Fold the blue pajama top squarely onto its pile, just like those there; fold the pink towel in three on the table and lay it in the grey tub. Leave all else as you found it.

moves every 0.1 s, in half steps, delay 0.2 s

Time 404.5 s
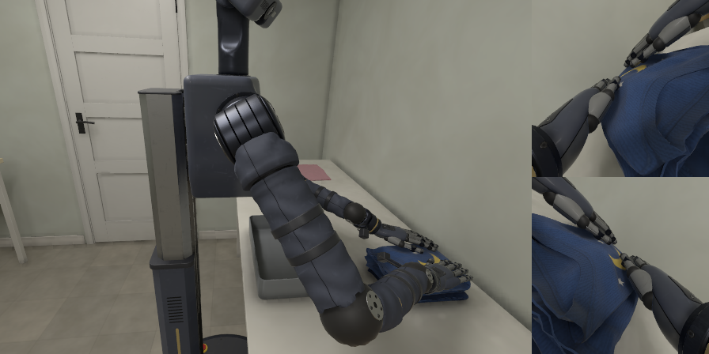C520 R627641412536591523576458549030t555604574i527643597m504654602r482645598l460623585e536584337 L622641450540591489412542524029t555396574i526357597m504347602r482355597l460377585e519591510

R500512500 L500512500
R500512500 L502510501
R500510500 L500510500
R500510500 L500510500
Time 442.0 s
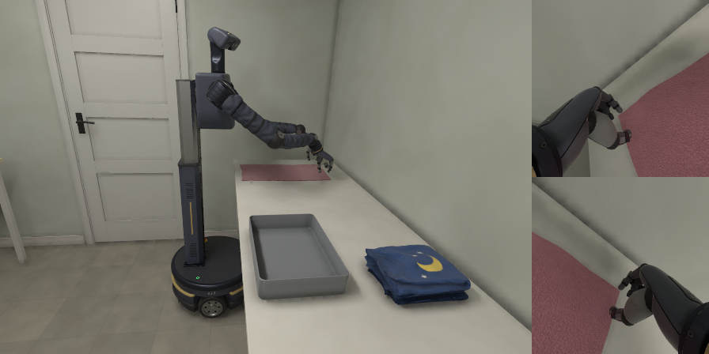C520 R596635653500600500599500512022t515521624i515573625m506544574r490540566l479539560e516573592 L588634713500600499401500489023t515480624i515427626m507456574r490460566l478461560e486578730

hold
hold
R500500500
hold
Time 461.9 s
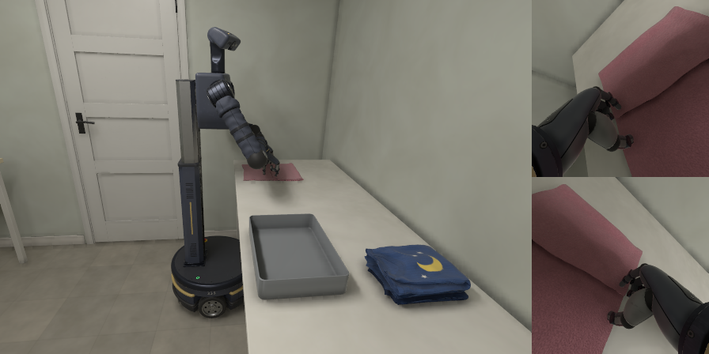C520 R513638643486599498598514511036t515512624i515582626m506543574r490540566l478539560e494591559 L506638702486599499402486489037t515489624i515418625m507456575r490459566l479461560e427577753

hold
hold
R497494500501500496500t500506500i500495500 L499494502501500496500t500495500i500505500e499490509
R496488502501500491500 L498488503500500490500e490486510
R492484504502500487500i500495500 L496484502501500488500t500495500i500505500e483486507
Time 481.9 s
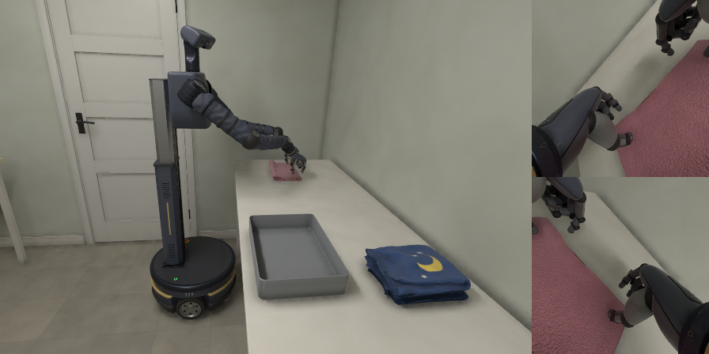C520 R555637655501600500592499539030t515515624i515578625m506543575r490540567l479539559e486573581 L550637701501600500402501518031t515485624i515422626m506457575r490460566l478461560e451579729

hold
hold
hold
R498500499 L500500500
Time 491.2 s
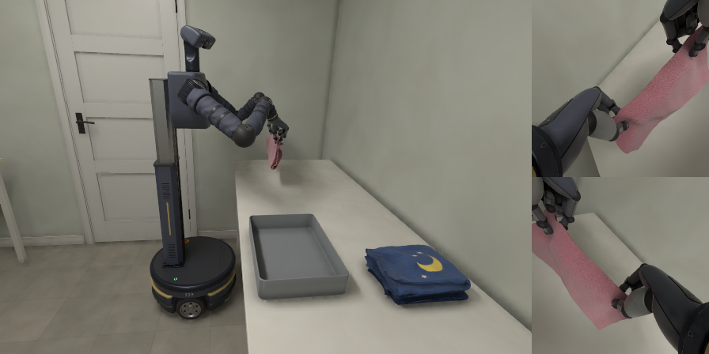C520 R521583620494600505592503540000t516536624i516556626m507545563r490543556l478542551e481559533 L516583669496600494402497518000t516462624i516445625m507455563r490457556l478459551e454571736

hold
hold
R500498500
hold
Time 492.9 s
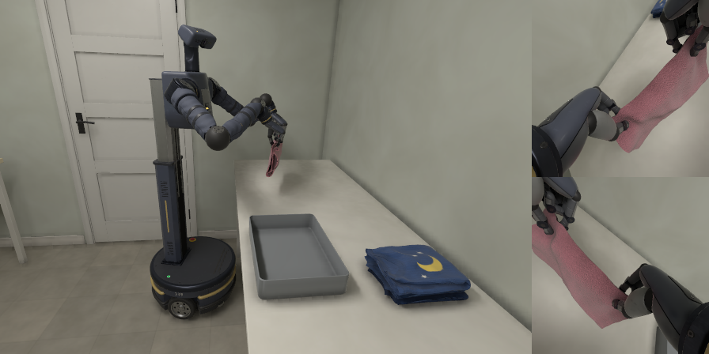C520 R514583586496600507599503514000t515536624i516556626m507545563r490543556l478542551e449559512 L522583634494600495411497544000t517462624i516445625m507455563r490457556l478459551e483571714

B500500424
Ri506468483 B500500421
R498498499 B500500418
B500500416
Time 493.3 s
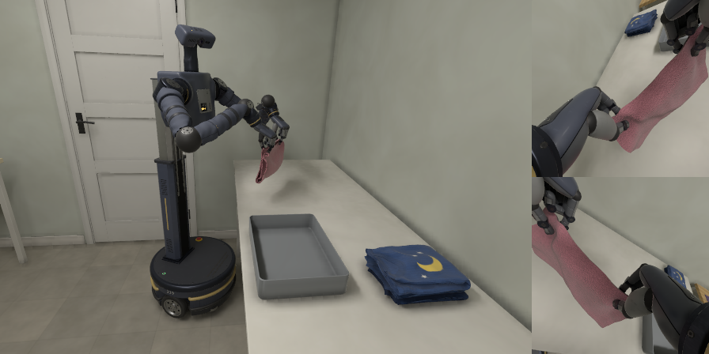C520 R502583562498600507600503492000t513536624i516555626m507545563r490543556l478542551e421559503 L520583607493600497422497563000t518462624i516445625m507455563r490457556l478459551e500571692

B500500415
B500500414
B500500413
L499500502 B500500413
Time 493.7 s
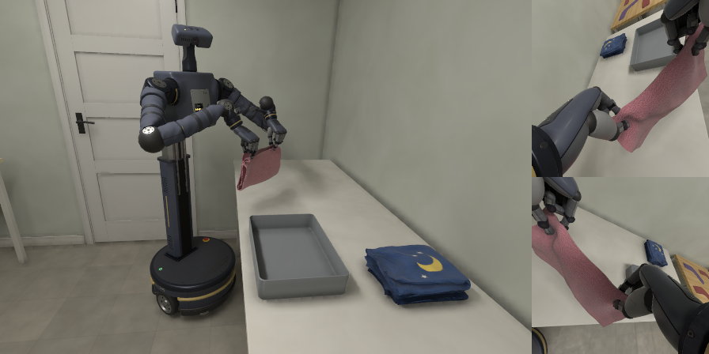C520 R481583538499600508594503467000t512536624i517555626m507545563r490543556l478542551e389559501 L510583577493600499440497580000t518462624i516445625m507455563r490457556l478459551e512571664

B500500415
Ri505469483 B500500417
B500500418
Rt508531486 B500500420
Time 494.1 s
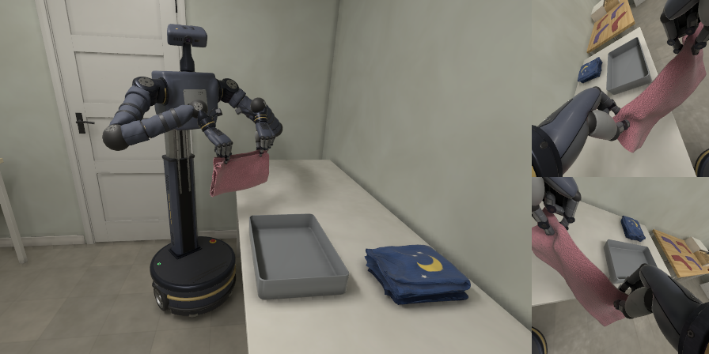C520 R455583519501600508583503444000t511536624i517554626m507545563r490543556l478542551e357559507 L493583550493600501463497593000t519462624i516445625m507455563r490457556l478459551e517571634

B500500424
B500500428
R500500500 B500500432
Rt509531486 B500500436
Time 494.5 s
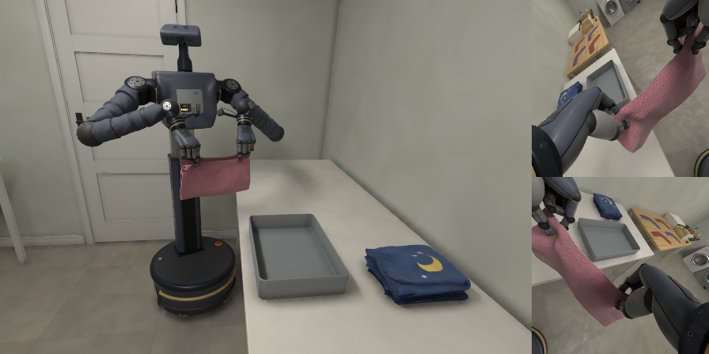C520 R428583508503600507568503427000t510537624i517554626m507545563r490543556l478542551e330559519 L472583529493600502485497599000t520462624i516445625m507455563r490457556l478459551e515571607

B500500442
B500500447
B500500453
B500500458
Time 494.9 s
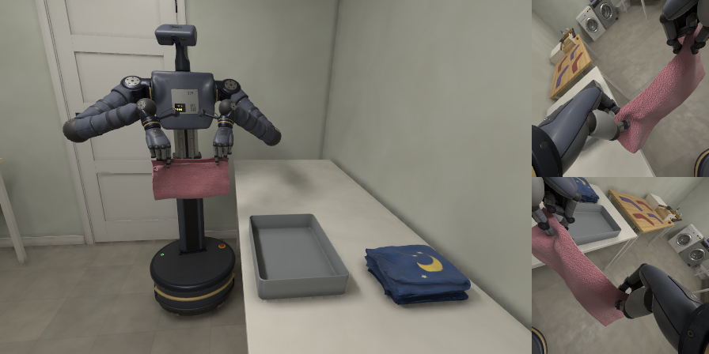C520 R405583505505600506553503415000t509537624i517554626m507545563r490543556l478542551e311559533 L452583517494600504503497600000t520462624i516445625m507455563r490457556l478459551e509571586

L504500501 B500500465
R502500501 B500500471
B500500478
B500500485
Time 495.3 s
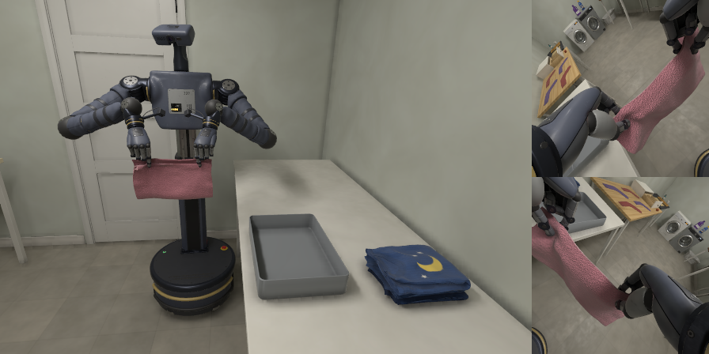C520 R391583504505600506543503410000t508537623i517553625m507545563r490543556l478542551e301559543 L439583511494600504515497599000t520461624i516445625m507455563r490457556l478459551e504571574

R501498498 L506500502 B500500493
hold
hold
R499500502
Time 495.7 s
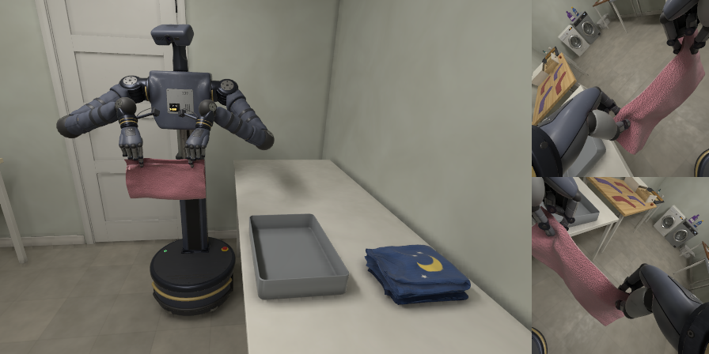C520 R386583505506600506539503408000t508537623i517553625m507545563r490543556l478542551e299559545 L434583510494600504519497598000t521461624i516445625m507455563r490457556l478459551e502571571

hold
L500498500
hold
hold
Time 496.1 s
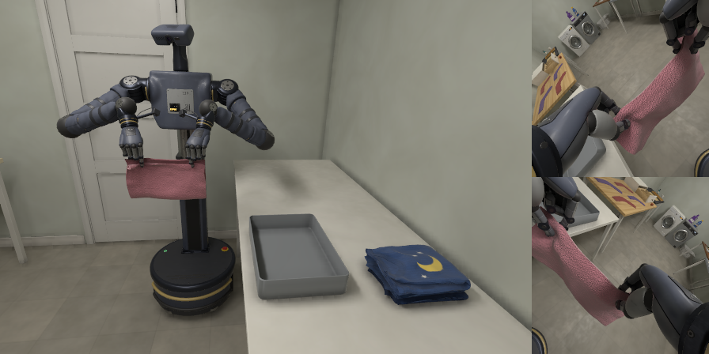C520 R386583505505600506539503408000t508537623i517553625m507545563r490543556l478542551e299559545 L435583510494600504519497598000t521461624i516445625m507455563r490457556l478459551e502571571

hold
R500500500 L500500500
hold
hold
hold
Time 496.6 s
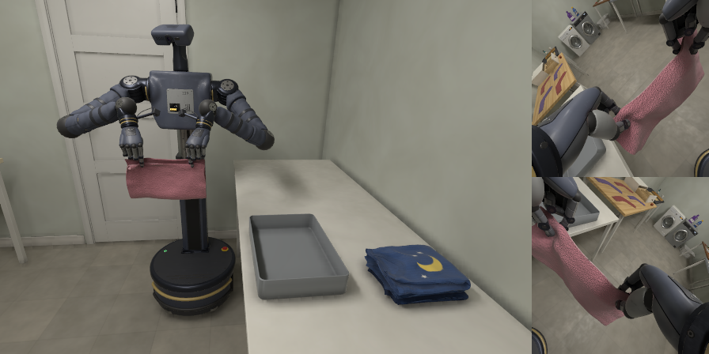C520 R386583505505600506539503408000t508537623i517553625m507545563r490543556l478542551e299559545 L434583510494600504519497598000t520461624i516445625m507455563r490457556l478459551e502571571

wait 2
B502500500
B507500500
B513500500
B519500500
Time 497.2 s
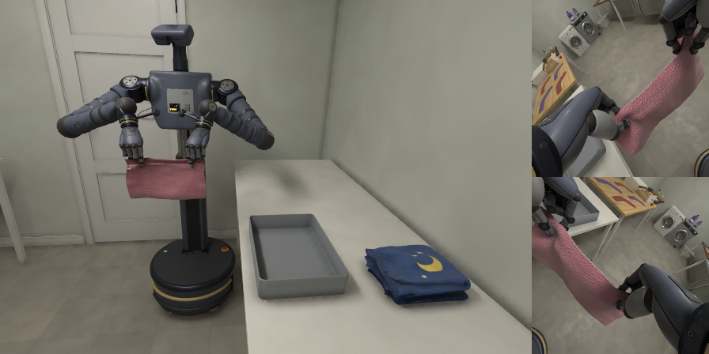C520 R387582504505600505539503408000t508537623i517553625m507545563r490543556l478542551e300559544 L435582509494600504519497598000t520461624i516445625m507455563r490457556l478459551e502571570

B525500500
B532500500
B538500500
B543500500
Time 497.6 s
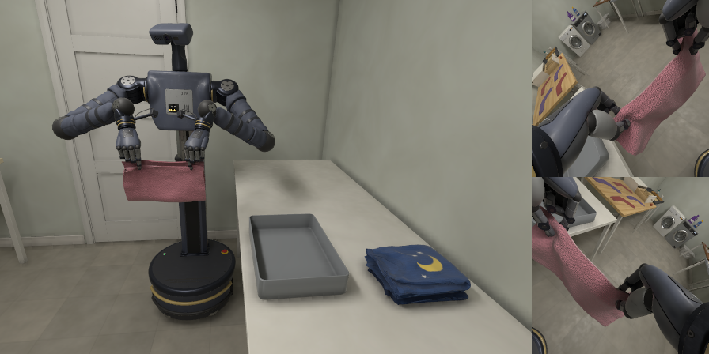C520 R388582494505600505539503408000t508537623i517553625m507545563r490543556l478542551e301559533 L436582499494600504519497598000t520461624i516445625m507455563r490457556l478459551e503571560

B547500500
B552500500
B557500500
B561500500
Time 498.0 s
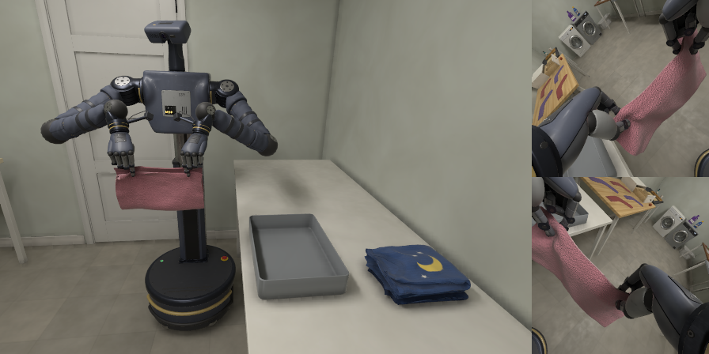C520 R390583474505600505539503408000t508537623i517553625m507545563r490543556l478542551e303559514 L438582479494600504519497598000t520461624i516445625m507455563r490457556l478459551e506571540

B564500500
L501500498 B567500500
B570500500
B572500500
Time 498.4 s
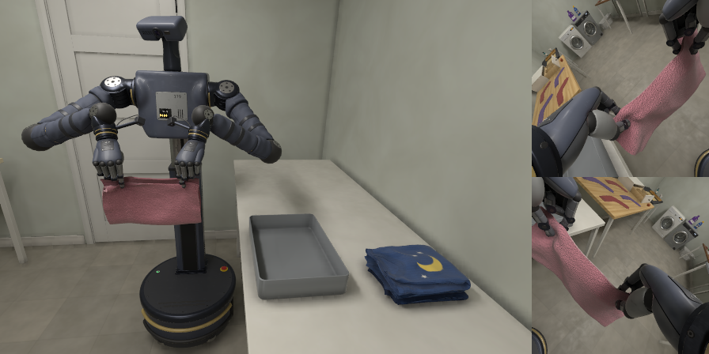C520 R393583447505600506539503408000t508537623i517553625m507545563r490543556l478542551e306559487 L441583452494600504519497598000t520461624i516445625m507455563r490457556l478459551e509571513

B574500500
B575500500
B575500500
B575500500
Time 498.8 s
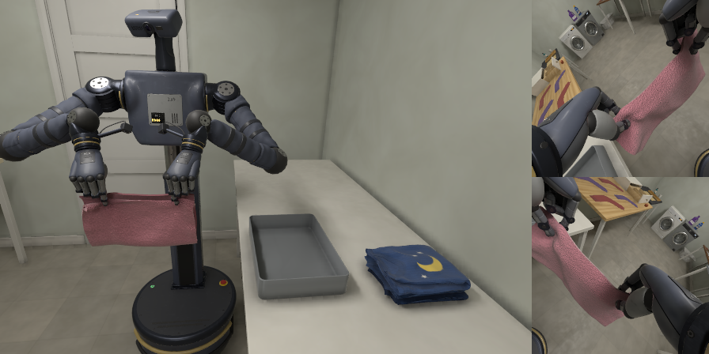C520 R397583415505600506540503408000t508537623i517553625m507545563r490543556l478542551e310559456 L445582421494600504519497598000t520461624i516445625m507455563r490457556l478459551e512571482

B574500500
B573500500
B571500500
B569500501
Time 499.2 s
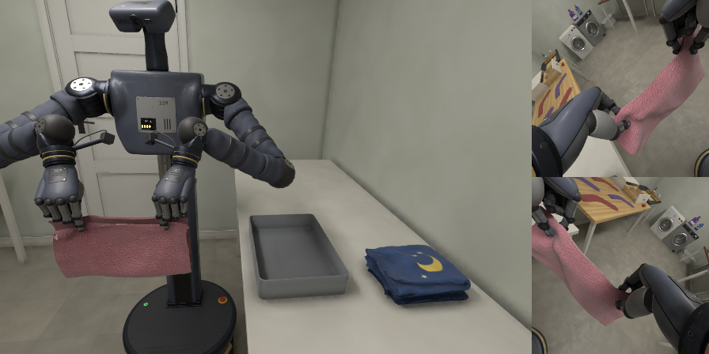C520 R400583384505600506540503408000t508537623i517553625m507545563r490543556l478542551e313559424 L448583389494600504519497598000t520461624i516445625m507455563r490457556l478459551e516571450

B566500501
B563500500
B560500500
B556500500
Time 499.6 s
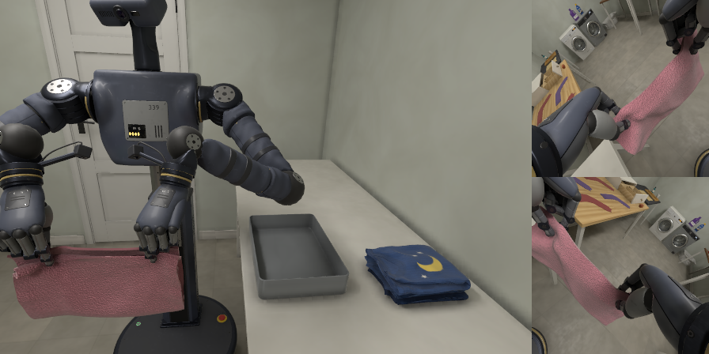C520 R404583355505600506540503408000t508537623i517553625m507545563r490543556l478542551e317559395 L452583361494600505519497598000t520461624i516445625m507455563r490457556l478459551e519571422

B551500500
B545500500
B540500500
B535500500
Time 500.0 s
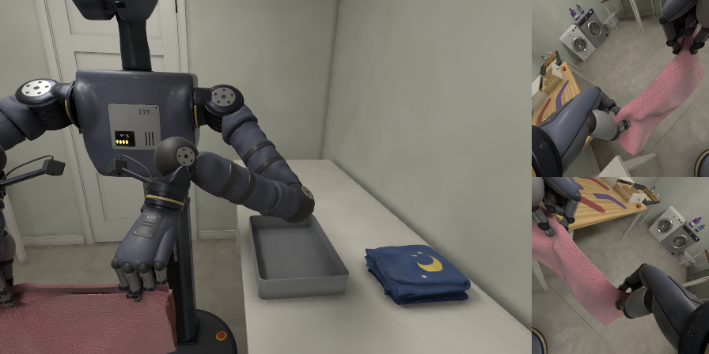C520 R406583333505600506540503408000t508537623i517553625m507545563r490543556l478542551e319559373 L454583338494600505519496598000t520461624i516445625m507455563r490457556l478459551e521571400

B530500500
B524500500
B517500500
B511500500
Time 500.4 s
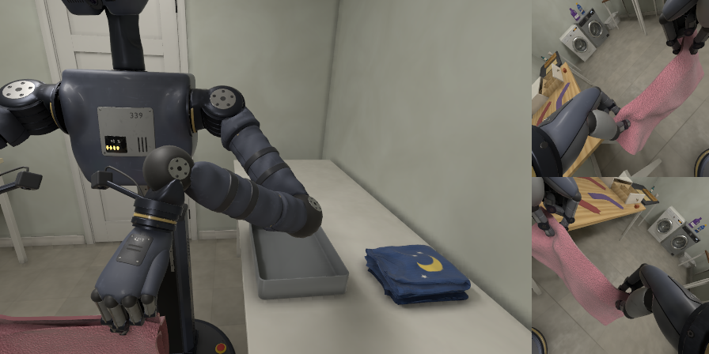C520 R408583320505600506540503408000t508537623i517553625m507545563r490543556l478542551e321559360 L456583325494600505519497598000t520461624i516445625m507455563r490457556l478459551e523571387

hold
B501500503
B499500509
B500500516
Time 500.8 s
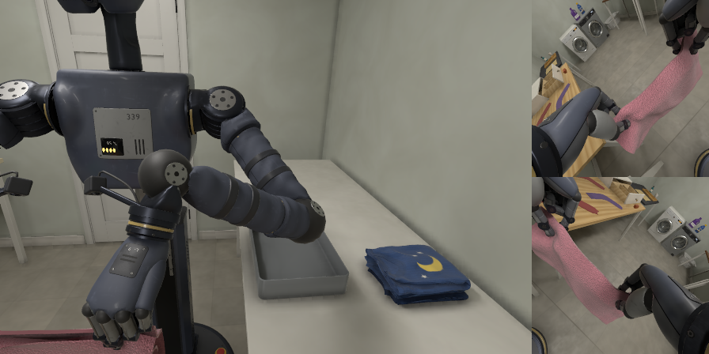C520 R408583317505600506540503408000t508537623i517553625m507545563r490543556l478542551e321559357 L456583323494600505519497598000t520461624i516445625m507455563r490457556l478459551e523571384

B500500523
R503500500 B500500530
L504500501 B500500536
B500500542
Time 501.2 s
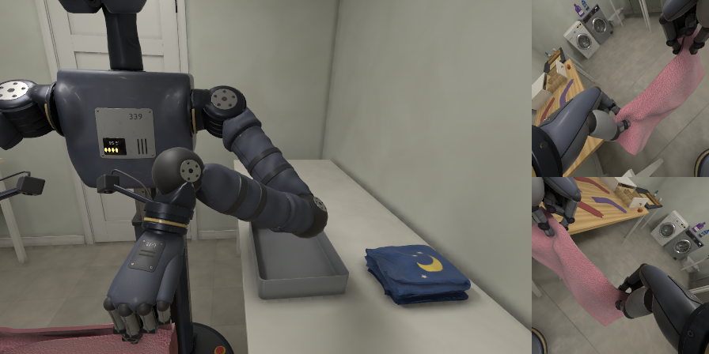C520 R416583317505600506545503411000t508537623i517553625m507545563r490543556l478542551e327559351 L463583325494600504512497599000t520461624i516445625m507455563r490457556l478459551e527571391

B500500548
B500500554
B500500559
L502500501 B500500564
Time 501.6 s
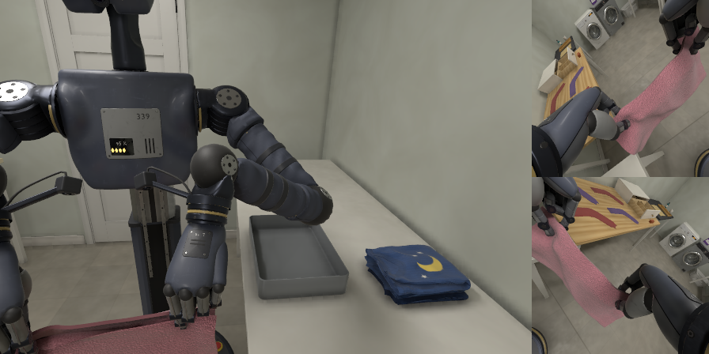C520 R433583318504600507557503418000t509537624i517553625m507545563r490543556l478542551e340559340 L480582333493600503498497600000t520462624i516445625m507455563r490457556l478459551e533571407

R502498501 B500500569
B500500573
B500500576
B500500579
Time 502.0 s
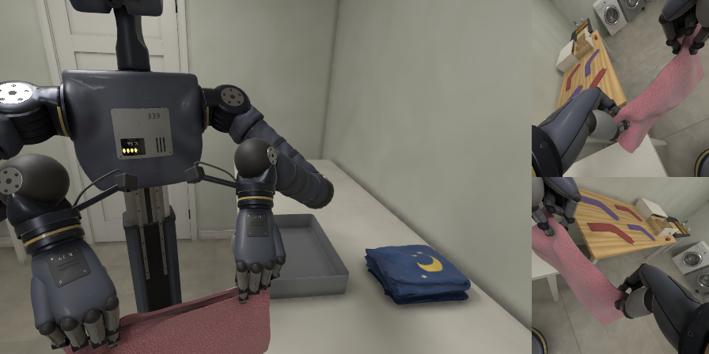C520 R458583324503600507573503431000t509537624i517554626m507545563r490543556l478542551e363559326 L500583348493600502478497598000t519462624i516445625m507455563r490457556l478459551e538571431

B500500581
B500500583
L500498503 B500500585
B500500587
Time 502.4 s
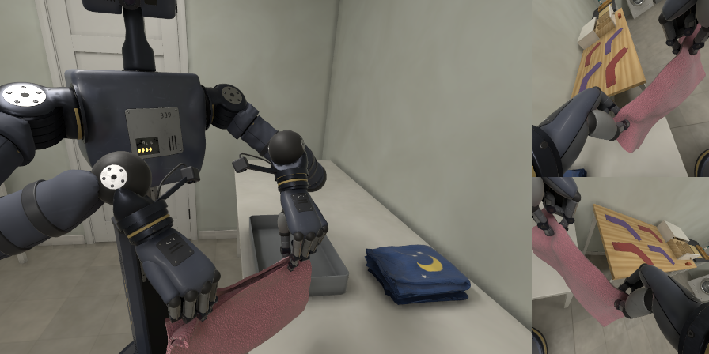C520 R485583337501600508587503451000t511537624i517554626m507545563r490543556l478542551e392559316 L520583370493600500456497590000t519462624i516445625m507455563r490457556l478459551e537571460

B500500587
R499500502 B500500586
B500500586
B500500585
